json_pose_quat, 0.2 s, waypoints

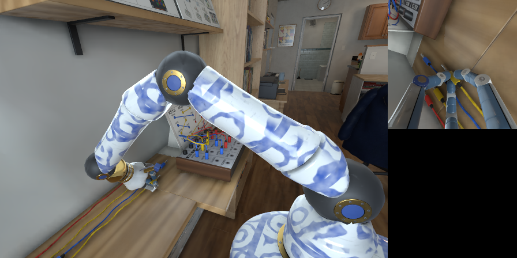R 581 -19 15, 9 -70 -71, -9 71 -70, 11, tips 0 -13 146, 13 4 146, -13 4 146. Base. Camera 120 356 459, 53 -76 -39, -83 -56 -4
{"arm": {"position": [0.581, -0.019, 0.015], "rotation": [0.025, -0.058, 0.923, -0.379], "gripper": 0.011, "thumb": [0.000, -0.013, 0.146], "index": [0.013, 0.004, 0.146], "middle": [-0.013, 0.004, 0.146]}, "base": [0.000, 0.000, 0.000]}

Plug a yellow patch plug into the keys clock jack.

{"arm": {"position": [0.581, -0.020, 0.040], "rotation": [0.024, -0.064, 0.924, -0.377], "gripper": 0.000, "thumb": [0.000, -0.011, 0.145], "index": [0.009, 0.005, 0.145], "middle": [-0.007, 0.005, 0.144]}}
